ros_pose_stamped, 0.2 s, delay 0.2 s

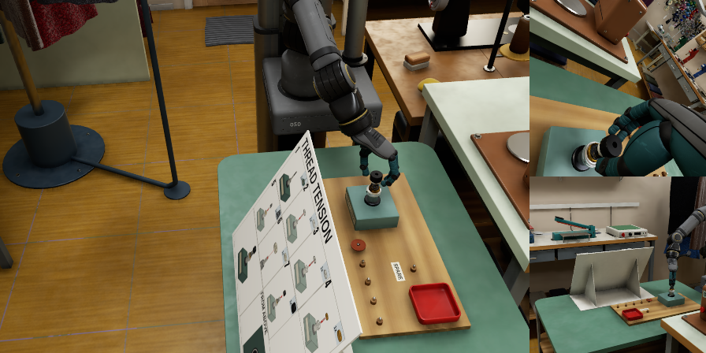R 510 68 121, 0 -1 -100, 66 75 0, 30, tips 12 18 105, 20 60 106, 6 60 106. Base. Camera 1277 -230 840, -74 7 -67, 11 99 -2
pose: {position: {x: 0.5103, y: 0.0681, z: 0.1209}, orientation: {x: 0.350, y: 0.937, z: -0.003, w: 0.003}}
gripper: {position: 0.0299}
thumb: {thumb_x: 0.0124, thumb_y: 0.0179, thumb_z: 0.1046}
index: {index_x: 0.0199, index_y: 0.0603, index_z: 0.1056}
middle: {middle_x: 0.0056, middle_y: 0.0603, middle_z: 0.1056}
base: {forward: 0.0000, left: 0.0000, turn_left: 0.000}

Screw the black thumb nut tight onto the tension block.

pose: {position: {x: 0.5105, y: 0.0684, z: 0.1218}, orientation: {x: 0.342, y: 0.940, z: 0.000, w: 0.002}}
gripper: {position: 0.0247}
thumb: {thumb_x: 0.0124, thumb_y: 0.0219, thumb_z: 0.1046}
index: {index_x: 0.0199, index_y: 0.0563, index_z: 0.1056}
middle: {middle_x: 0.0056, middle_y: 0.0563, middle_z: 0.1056}
base: {forward: -0.0001, left: 0.0000, turn_left: 0.000}
